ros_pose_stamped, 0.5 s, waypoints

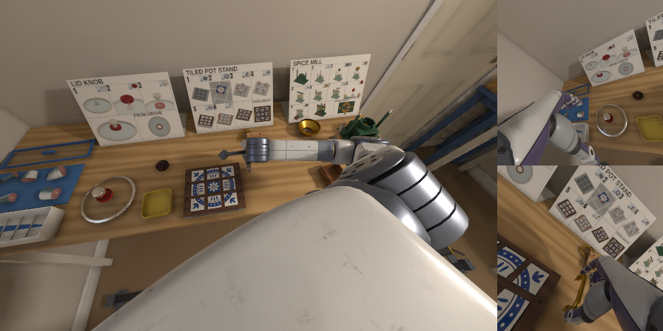R 440 -265 83, 0 0 -100, 90 -43 0, 52, tips 15 1 125, 15 90 125, 6 45 63, -10 42 56, -22 42 51. L 522 275 448, 0 0 -100, -100 0 0, 96, tips 15 12 123, 21 -106 124, 4 -106 125, -13 -107 122, -28 -104 102. Base. Head -35 57. Camera 107 -40 661, 44 -31 -84, -57 -82 0
right_pose: {position: {x: 0.4402, y: -0.2652, z: 0.0833}, orientation: {x: 0.845, y: 0.535, z: 0.002, w: 0.000}}
right_gripper: {position: 0.0517}
right_thumb: {thumb_x: 0.0149, thumb_y: 0.0007, thumb_z: 0.1247}
right_index: {index_x: 0.0147, index_y: 0.0900, index_z: 0.1255}
right_middle: {middle_x: 0.0064, middle_y: 0.0448, middle_z: 0.0627}
right_ring: {ring_x: -0.0104, ring_y: 0.0421, ring_z: 0.0562}
right_little: {little_x: -0.0221, little_y: 0.0418, little_z: 0.0510}
left_pose: {position: {x: 0.5220, y: 0.2750, z: 0.4481}, orientation: {x: 0.707, y: -0.707, z: 0.000, w: 0.000}}
left_gripper: {position: 0.0960}
left_thumb: {thumb_x: 0.0151, thumb_y: 0.0120, thumb_z: 0.1231}
left_index: {index_x: 0.0211, index_y: -0.1057, index_z: 0.1242}
left_middle: {middle_x: 0.0040, middle_y: -0.1062, middle_z: 0.1253}
left_ring: {ring_x: -0.0125, ring_y: -0.1069, ring_z: 0.1215}
left_little: {little_x: -0.0281, little_y: -0.1044, little_z: 0.1022}
base: {forward: 0.0000, left: 0.0000, turn_left: 0.000}
head: {pan: -0.611, tilt: 0.998}

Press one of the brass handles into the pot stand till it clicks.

right_pose: {position: {x: 0.3923, y: -0.1918, z: 0.0725}, orientation: {x: 0.845, y: 0.535, z: 0.001, w: -0.001}}
right_gripper: {position: 0.0364}
right_thumb: {thumb_x: 0.0151, thumb_y: 0.0097, thumb_z: 0.1248}
right_index: {index_x: 0.0151, index_y: 0.0809, index_z: 0.1258}
right_middle: {middle_x: 0.0064, middle_y: 0.0448, middle_z: 0.0626}
right_ring: {ring_x: -0.0107, ring_y: 0.0423, ring_z: 0.0560}
right_little: {little_x: -0.0217, little_y: 0.0419, little_z: 0.0507}
left_pose: {position: {x: 0.5224, y: 0.2749, z: 0.4482}, orientation: {x: 0.707, y: -0.707, z: 0.000, w: 0.000}}
base: {forward: -0.0001, left: -0.0001, turn_left: 0.000}
